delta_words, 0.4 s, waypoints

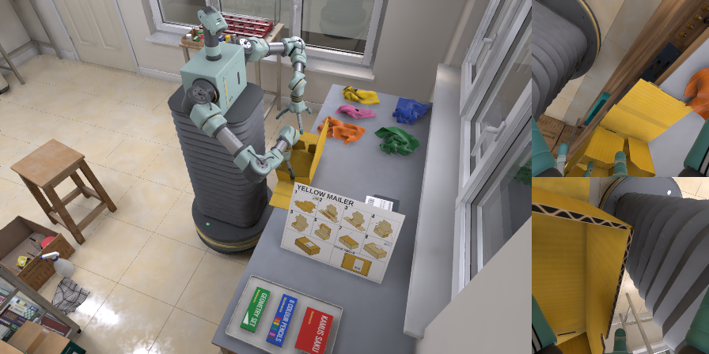R 16 1261 1202, -25 96 11, -72 -26 64, 142, tips 0 -109 127, 96 55 129, -95 55 129. L 133 1219 1488, 1 100 -5, 75 2 66, 142, tips 0 109 127, 94 -55 130, -95 -55 129. Base. Camera 2036, -2 75 67, 100 3 0

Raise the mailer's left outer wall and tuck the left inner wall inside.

R left 4 down 11 near 1 tipaway 3 ccw 1 tipleft 5t500506506i499499500m499500499 L left 23 down 49 away 30 tipnear 7 cw 5 tipright 1t500500500i501499499m499499499 B500500500
